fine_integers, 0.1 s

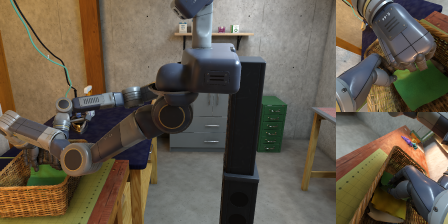R 541 61 991, -2 5 -100, -24 97 6, 0, tips 14 36 125, 21 52 126, 4 51 126, -12 47 122, -27 49 109. L 637 85 991, -2 7 -100, -24 97 8, 0, tips 16 -37 125, 22 -53 126, 4 -51 126, -13 -47 122, -27 -49 110. Base. Camera -35 854 1511, 19 -93 -32, -98 -20 0
54139,6132,99074,3844,-31062,-886,12,1363,3616,12492,2143,5201,12556,355,5054,12616,-1221,4745,12168,-2747,4892,10917,63709,8490,99128,3768,-31057,-1191,0,1553,-3728,12479,2191,-5252,12599,404,-5079,12591,-1280,-4694,12184,-2721,-4927,10951,0,0,0

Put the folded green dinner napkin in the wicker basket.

54513,4681,98198,3866,-31050,-1098,48,1617,5287,11960,2047,4367,12284,476,4508,12371,-1211,4770,12195,-2743,4970,10916,64012,7052,98241,3777,-31098,-1446,0,1649,-5454,11859,2054,-4289,12202,440,-4622,12364,-1278,-4679,12179,-2723,-4996,10949,0,1,3
